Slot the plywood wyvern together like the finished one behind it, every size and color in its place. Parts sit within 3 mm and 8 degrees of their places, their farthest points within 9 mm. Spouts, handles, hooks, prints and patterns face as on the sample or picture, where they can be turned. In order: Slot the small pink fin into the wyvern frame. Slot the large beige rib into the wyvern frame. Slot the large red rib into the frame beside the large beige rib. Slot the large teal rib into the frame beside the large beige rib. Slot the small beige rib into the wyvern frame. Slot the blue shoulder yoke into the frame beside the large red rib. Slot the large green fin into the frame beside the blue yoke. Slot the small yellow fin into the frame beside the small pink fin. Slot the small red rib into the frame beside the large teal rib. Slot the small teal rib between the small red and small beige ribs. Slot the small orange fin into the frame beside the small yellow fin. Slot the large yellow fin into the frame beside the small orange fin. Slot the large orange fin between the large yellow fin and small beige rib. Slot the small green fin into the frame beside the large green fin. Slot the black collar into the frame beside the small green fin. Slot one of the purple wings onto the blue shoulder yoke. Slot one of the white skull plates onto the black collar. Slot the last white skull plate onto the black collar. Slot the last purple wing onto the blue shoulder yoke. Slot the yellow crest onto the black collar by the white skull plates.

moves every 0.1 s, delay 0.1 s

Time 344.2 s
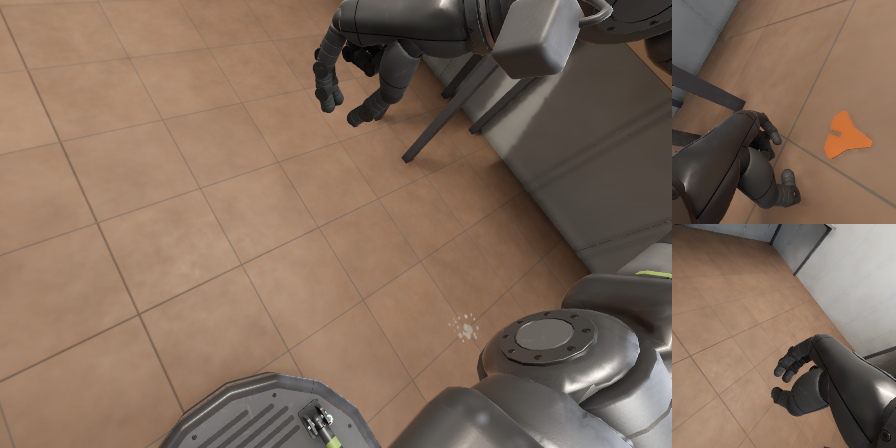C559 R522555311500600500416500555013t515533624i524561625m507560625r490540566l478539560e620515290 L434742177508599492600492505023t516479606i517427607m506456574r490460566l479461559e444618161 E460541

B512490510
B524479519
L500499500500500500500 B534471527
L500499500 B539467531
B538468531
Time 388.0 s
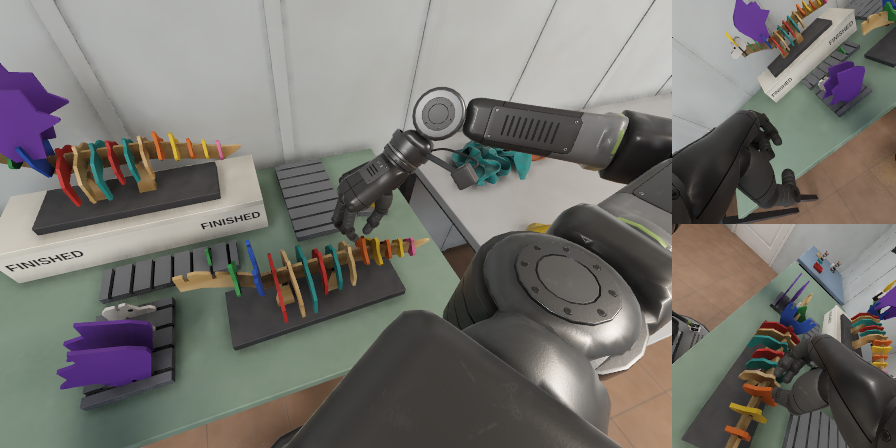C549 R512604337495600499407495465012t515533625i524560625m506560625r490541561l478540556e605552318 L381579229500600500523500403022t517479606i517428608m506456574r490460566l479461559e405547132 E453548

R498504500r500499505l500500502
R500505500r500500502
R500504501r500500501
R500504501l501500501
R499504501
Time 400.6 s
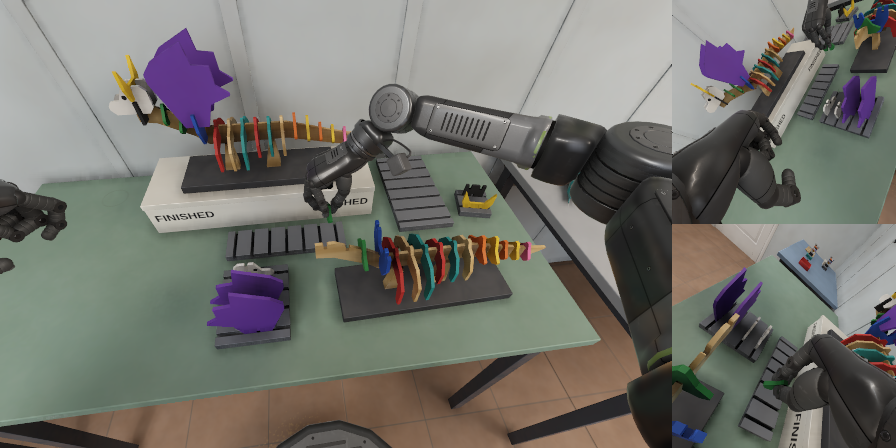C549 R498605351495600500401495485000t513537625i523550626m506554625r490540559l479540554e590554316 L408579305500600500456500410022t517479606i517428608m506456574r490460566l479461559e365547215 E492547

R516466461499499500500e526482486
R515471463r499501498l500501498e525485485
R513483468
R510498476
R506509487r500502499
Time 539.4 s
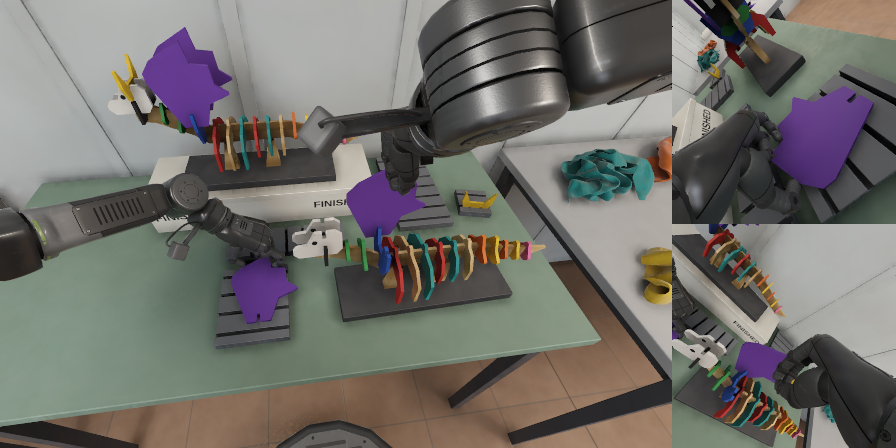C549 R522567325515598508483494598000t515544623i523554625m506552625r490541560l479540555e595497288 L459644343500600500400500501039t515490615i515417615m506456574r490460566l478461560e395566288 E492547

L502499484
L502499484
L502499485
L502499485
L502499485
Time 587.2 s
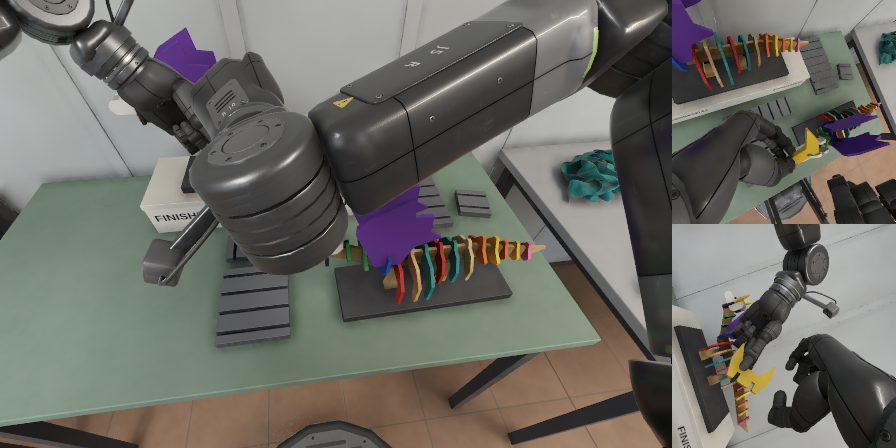C549 R479549331509568572437448557018t517524606i517570608m506544574r490540566l479539559e561515314 L466564337563559449493439421001t515461624i524445625m506445625r490457556l478458551e388529278 E492547

R542485496487507506500e541500494 L510492498509511500500
R552493496485508506500e549505492 L514495497511514501500
R556498495483509507500e554510489 L516499496511515501500
R556501495483509507500e554514486 L516501496511514500500
R556502495483509507500e555518482 L515502496511514499500
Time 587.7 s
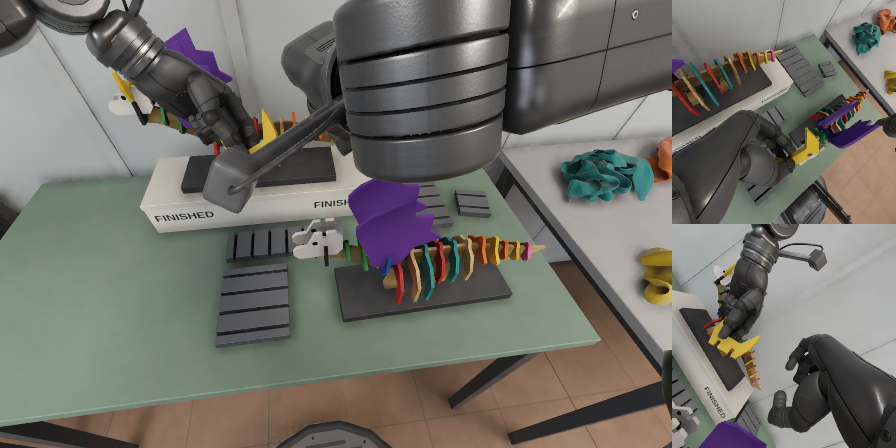C549 R504547328508587549453460578018t517524606i517570608m506544574r490540566l479539559e587519309 L471563336550569447473454415001t515461624i524445625m506445625r490457556l478458551e390529281 E492547

R555503495484509506500e554518477 L514502496511515500500
R556503495483509506500 L514504496511515500500
R555503495484509506500 L515503496512514500500
R551508496484509506500 L514504496512514500500
R545514497485508506500 L513504496511515500500
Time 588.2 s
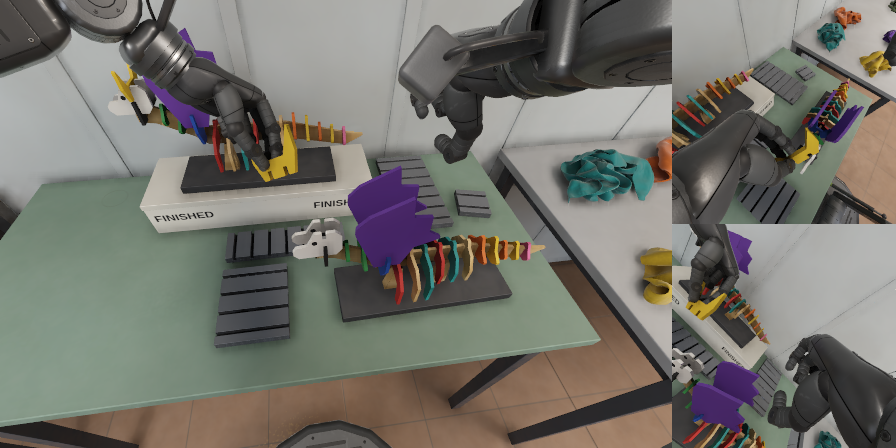C549 R532550326503598521470481594018t517524606i517570608m506544574r490540566l479539559e614531295 L478566335536579451451472418001t515461624i524445625m506445625r490457556l478458551e392532284 E492547

R532518498488506505500 L513504496511515499500t503484494i497509496
R518519498491505503500 L513505496511514500500
R507515499494503501500 L512505496511514500500e507501506
L512505496511515500500
L511505495511515500500
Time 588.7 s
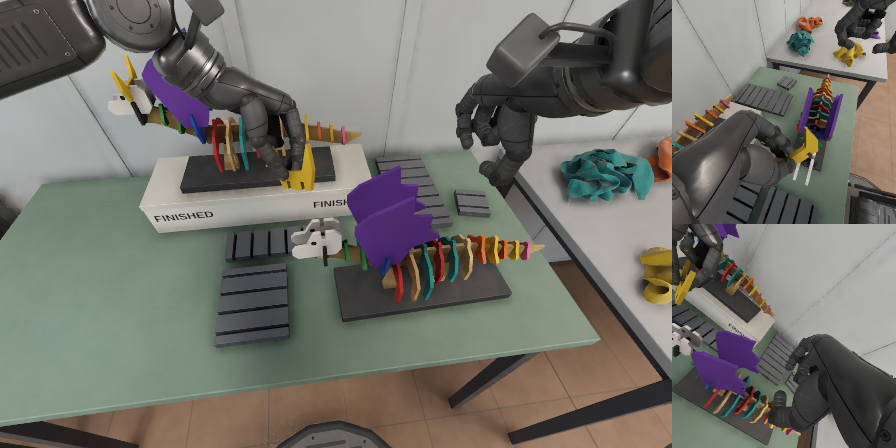C549 R542558325498600506478494597018t517524606i517570608m506544574r490540566l479539559e622538288 L485569333523588460430487430001t516461624i523445625m506445625r490457556l478458551e395534288 E492547

L512505495512514499500
R499499498 L511507495512514499500
L511507495511514500500
R499499499 L510507496511515500500
L510508496511515500500
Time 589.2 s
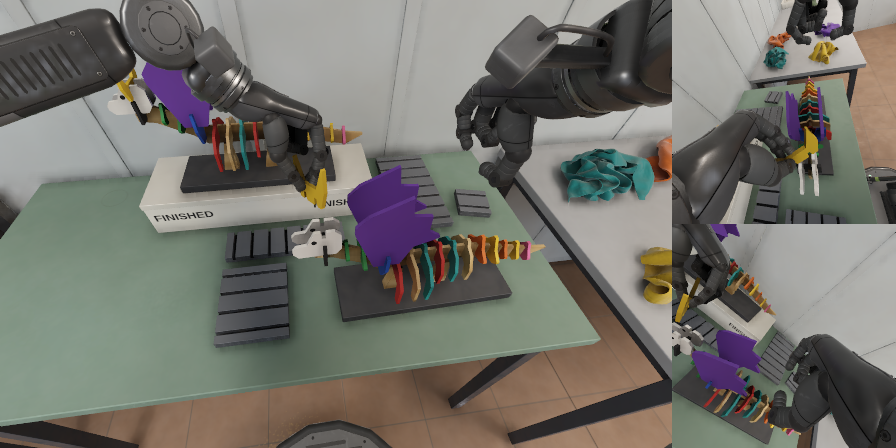C549 R542558325499600506478494597018t517524606i517570608m506544574r490540566l479539559e622538288 L491573332515595474413500450001t516461624i523445625m506445625r490457556l478458551e398538291 E492547

L509509496511514500500
L508510495511514500500e504506504
L506511496511515500500e503506503
L504512496511515500500
L502512496510513500500
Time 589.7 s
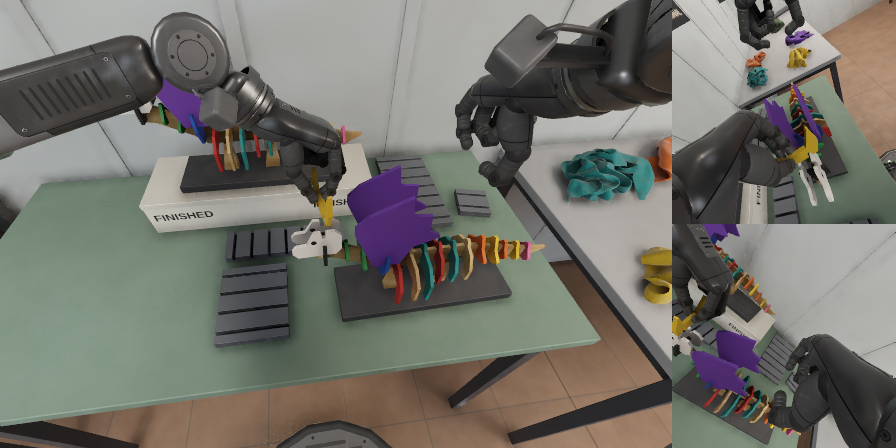C549 R542558325499600506478494597018t517524606i517570608m506544574r490540566l479539559e622538288 L495579331509599491403507475001t516461624i523445625m506445625r490457556l478458551e400542293 E492547

L501512497507509499500
L499509499504505499500
L499504499
hold
hold
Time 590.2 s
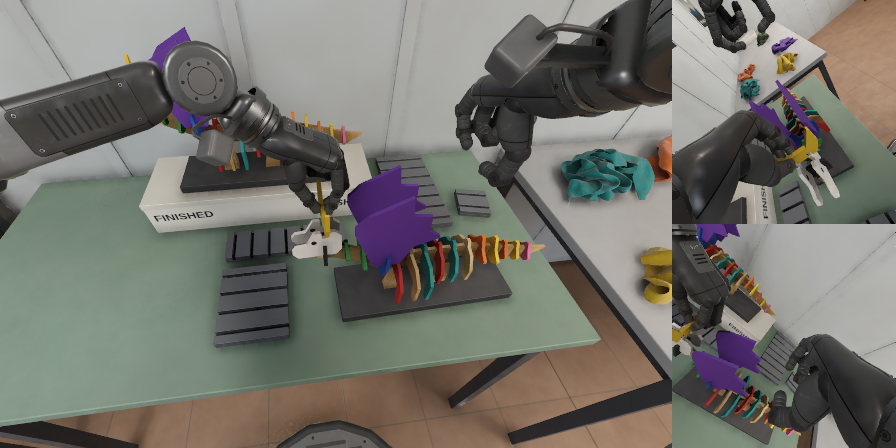C549 R542558325499600506478494597018t517524606i517570608m506544574r490540566l479539559e622538288 L495583331509600497402509485001t516461624i523445625m506445625r490457556l478458551e400545293 E492547

hold
hold
hold
R497499498 L497499499
R496499498 L496499499t501484494
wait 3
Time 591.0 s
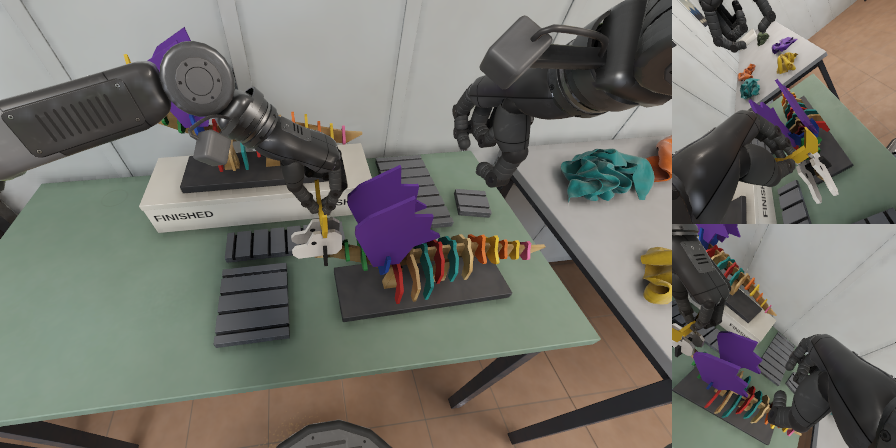C549 R541558325499600506478494597018t517524606i517570608m506544574r490540566l479539559e621537288 L494583331509600497402509485001t515461624i523445625m506445625r490457556l478458551e399545293 E492547

L500500500500503501500
L501501501500506502500
L501502501500505501500
L499504500
L499505499
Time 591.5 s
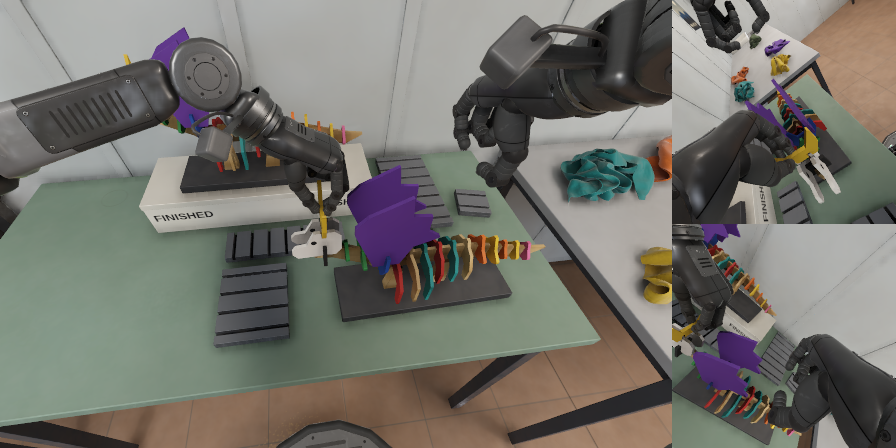C549 R541558325499600506478494597018t517524606i517570608m506544574r490540566l479539559e621537288 L495584332508600496401507491001t515461624i523445625m506445625r490457556l478458551e401546294 E492547

L499505499
L499505499
L499507499t502482492m499509495
L499507498t502479492i498511496m499510495
L499507498t503477490i498512495m499511494
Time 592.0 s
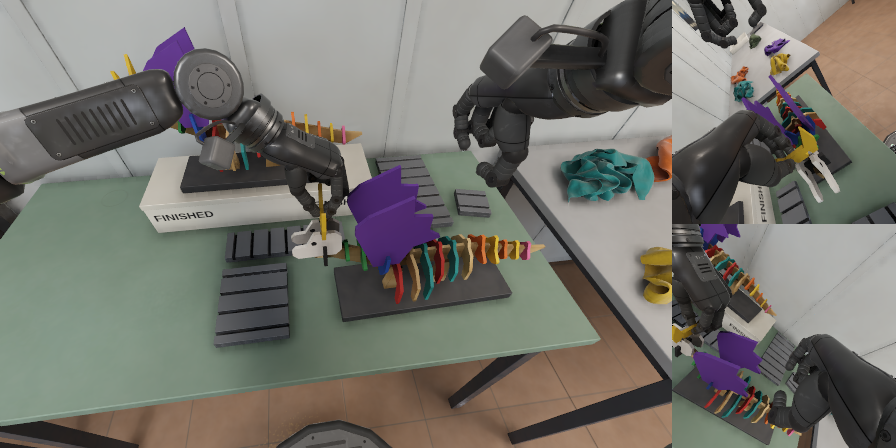C549 R541558325499600506478494597018t517524606i517570608m506544574r490540566l479539559e621537288 L495587332508600496401507491001t515461624i523445625m506445625r490457556l478458551e401548294 E492547

L498507498
L499508498
L499506498500499500500
L500507497500498501500
hold
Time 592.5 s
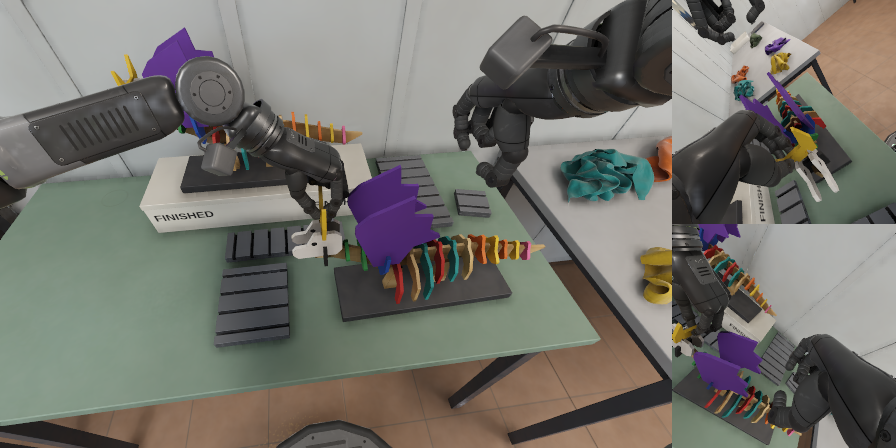C549 R541558325499600506478494597018t517524606i517570608m506544574r490540566l479539559e621538289 L495588332508600497401507489000t515460624i523445625m505445625r490457556l478458551e401548294 E492547

hold
L500504498
L500501498t502483494i499509497m500509496
L500500498t501494498i500503499m500503499
L500499498t500501500i500499500m500499500
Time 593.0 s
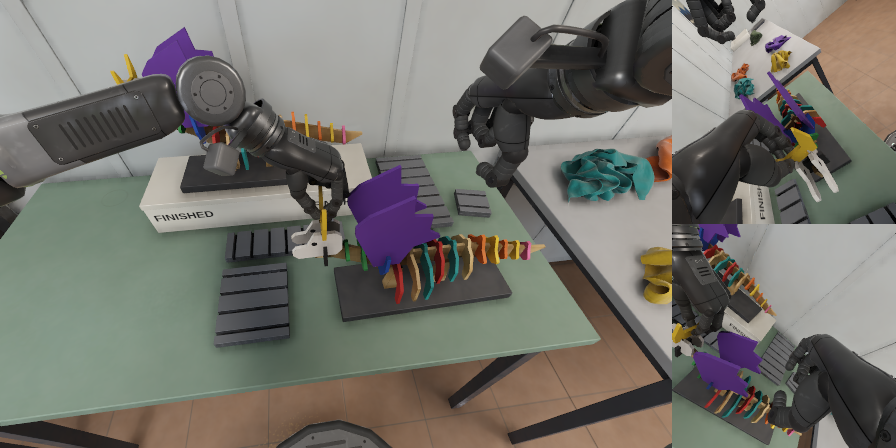C549 R541558325499600506478494597018t517524606i517570608m506544574r490540566l479539559e621537288 L495588332507600496401507489001t515461624i524445625m505445625r490457556l478458551e401548294 E492547

L499499497t500501500i499499500m500499500
L499498497t500501500i499498500m500498500e499496499
L499497497496500500500t500502500i500498500m500498500e502496501
L500496497493499500500t500503500i500497500m500497500
L501496496490499500500
